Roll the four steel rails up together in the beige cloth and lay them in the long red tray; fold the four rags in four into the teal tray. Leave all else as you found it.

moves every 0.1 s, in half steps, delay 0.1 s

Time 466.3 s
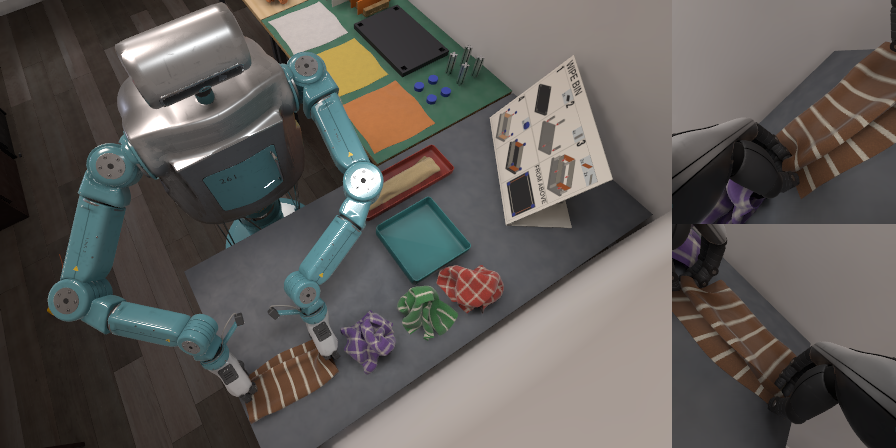C564 R433750264501600499553499415014t515533624i521562625m504562625e349694304 L482750286500600499447501585008t515465624i521442625m504442625e507683367

R498504503t500497500i500505501m500507501 L497506505501498498500t500506500i500491500m500492500
R496504502500500500500 L497506505t500502500i500494500m500498500
R496504502t500497500i500504500m500506501 L497506505t500506500i500490500m500496500
Rt500498500i500502500 L500504504500500500500t500503500i500494501m500501500
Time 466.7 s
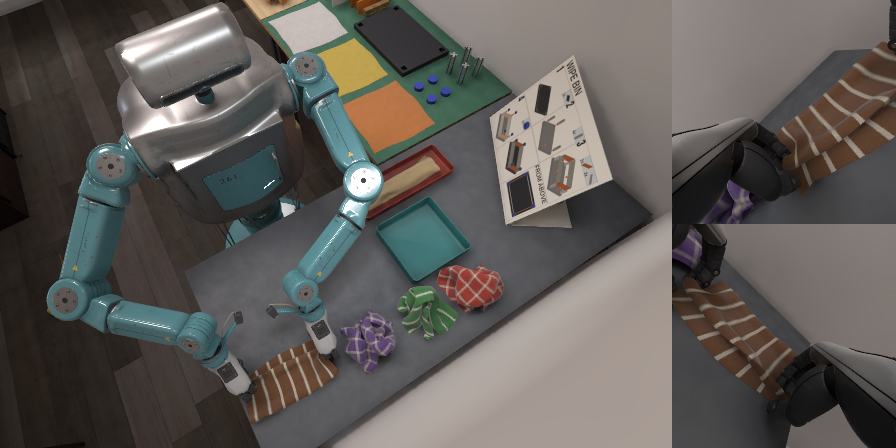C564 R433750265501600498553498415022t515530624i521567626m504567625e349694304 L481750287501600499447501585018t515468624i521437625m504435625e508683368

R499504502500500500500t500497500i500503500m500505501 L500504504t500509500i500489501m500496500
R498504503 L500506504t500507500i500494501m500499500
Rt500497501i501503500m500505501 L500506504501500498500t500508500i500490500m500494500
R497504501t500498500 L500506504t500502500i500494500m500498500
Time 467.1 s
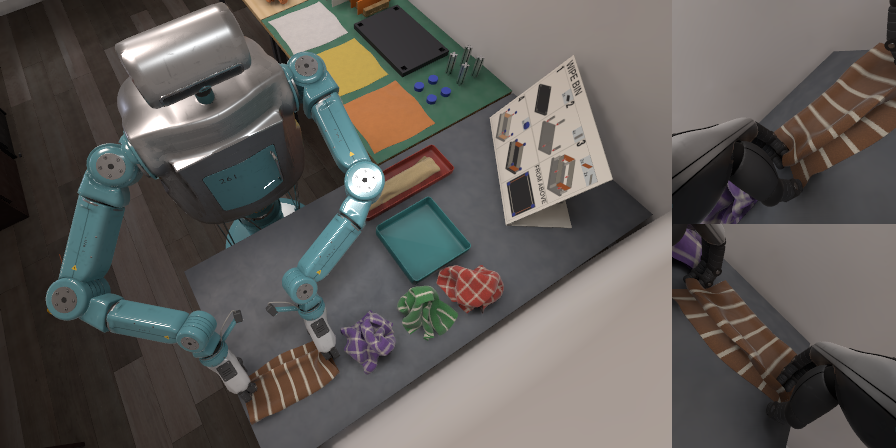C564 R433750266501600498553497415029t515527624i521571626m504570625e348694304 L481750288501600498447502585030t515475624i521429625m504432625e508683368

R496504502t500497500i501502499m500505500 L500506504t500506500i500490500m500494500
R498506503500500500500t500499500i500500499m500503501 L498506503t500502500i500494500m500497500
Rt500497500m500505500 L498506503500500500500t500507500i500492500m500495500
R499504502t501497500i499500500 L497504505i500495500
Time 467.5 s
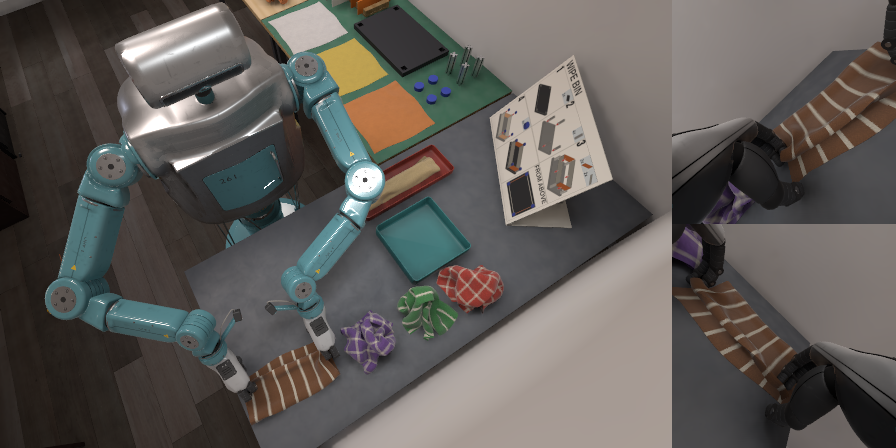C564 R432750266502600497553497415032t514525624i521572625m504573625e347694305 L480750288501600497447503585040t515478624i521421625m504427625e509683368

Lt500507501i500497500
R497504501t501497500m500501500 Li500500501m500499500
Rt501497500 Li500502501
Rt500497500m500499500 Li500504501
Rm500498500 Li500504500
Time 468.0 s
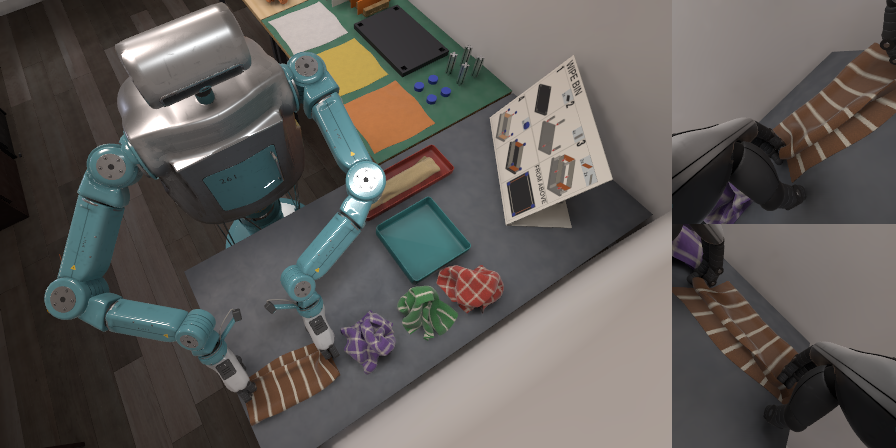C564 R432750266502600497553497415037t515522624i521572625m504575625e347694305 L480750289501600497447503585046t515483624i521420626m504425625e509683368

R499504502m500498501 Li500505500
Rm500497501
Lt500501500i500504499
Rt500501500
Rm500498500 Lt501500500i501503499
Li501502500
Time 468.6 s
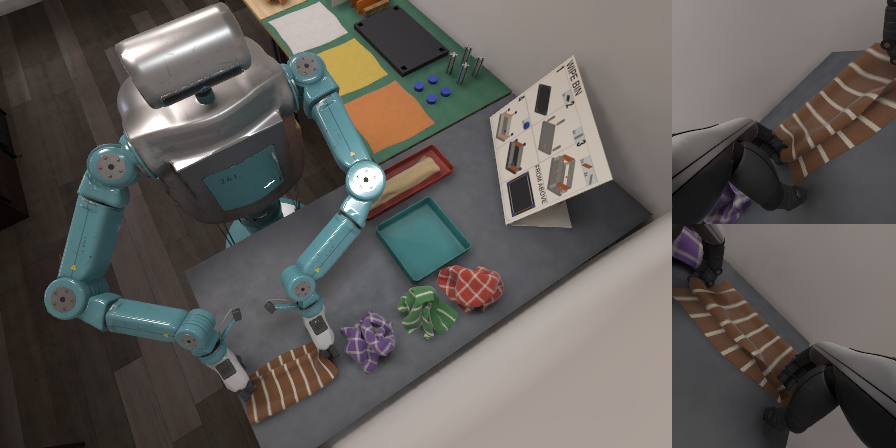C564 R432750266502600497553497415036t515521624i521572625m504572626e347694305 L480750289501600498447503585043t515483624i521426625m504425625e509683368

R500504500t500501500
R500500500500500500500e499492497 L499502497t500500501
R500498500t500502500i500498500m500499500 L500498496t500500501i499500500
R501496498t500503499i500499500m500498499 L499496494498500499500t500495499i499502500m500502500
R502496497t499500500i500501500m500499499 L500496493t501489498i499505499m500504499
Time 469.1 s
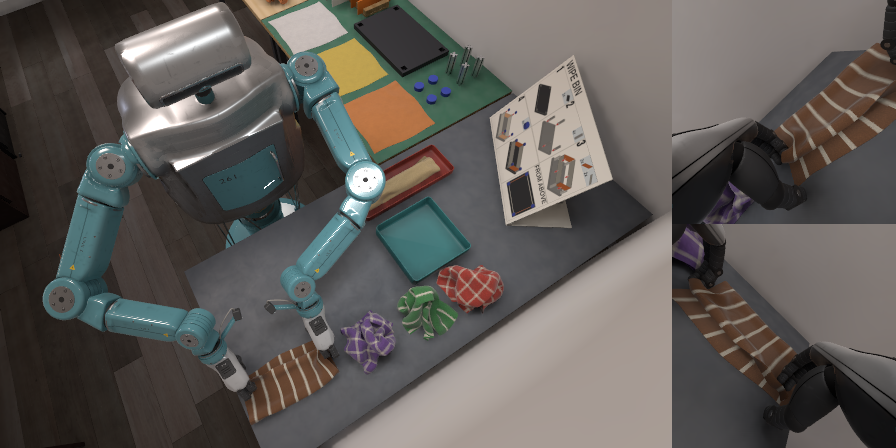C564 R432750266502600497553497415033t516522624i521571625m504571626e347693304 L480750288501600498447503585043t515483625i521427625m504425625e509683368

R502496497t499500500i501500500 L501498494t501481496i500511498m500507499
R502498497t500506500i500496500m500498500 L503498495t500501500i500499500m500500501
R503500495t500502501i500498501m500498501 L500500496502500501500t499504501i500497501m500499501
R503500495502500501500t500504500i500497500m500496500 L500500496t500499501i500500501m500501500
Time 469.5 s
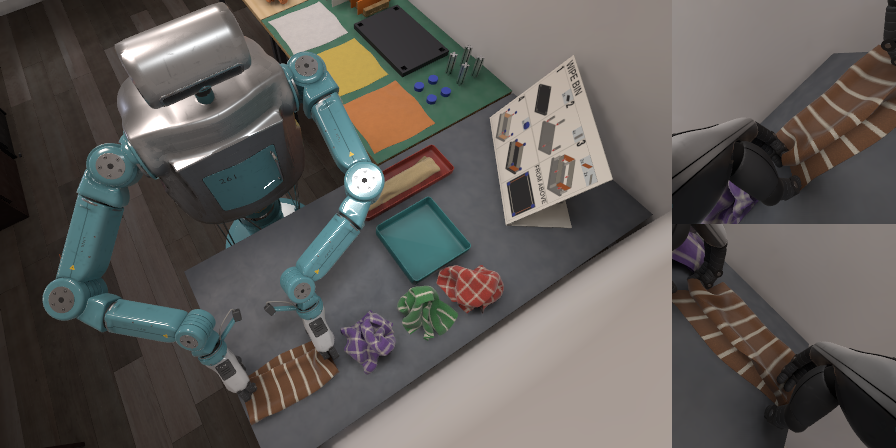C564 R432749266502600497553497415029t515525624i521569625m504569625e347693304 L481749287502600497447503585027t516473623i521432624m504429625e508683368

R502502497t500503500i500496500m500496500 L502502497t500499501i500501501m500504500
R502502497t500505499i500496499m500499500 L502500497t500496500i500503500m500505500
R502500497t500499500i500500501 L502500497502500501500t499498500i500504500m500505500
R502500497502500501500t500503500i500496500m500496500 L501500494t500496500m500505500
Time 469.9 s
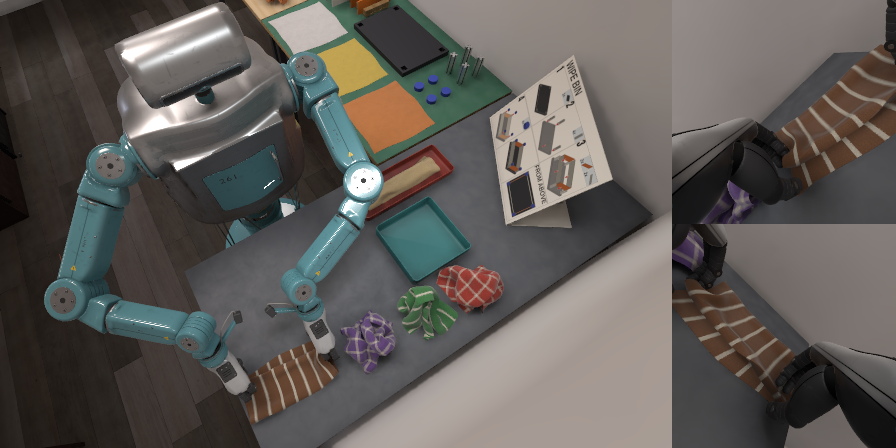C564 R433749265501600498553498415021t515529624i521566625m504566625e348693304 L481749286501600498447502585026t515473624i521432625m504432625e507683368

R502500497 L503502495i500504500m500505500
R502500497i500494499m500495500 L502502497t500496500i500504500m500505500
R502500497t500504500i500495500m500496500 L502500497502500501500t500497500i500504500m500505500
R502500497i500496500m500495500 L501500494t500496500i500504500m500505500
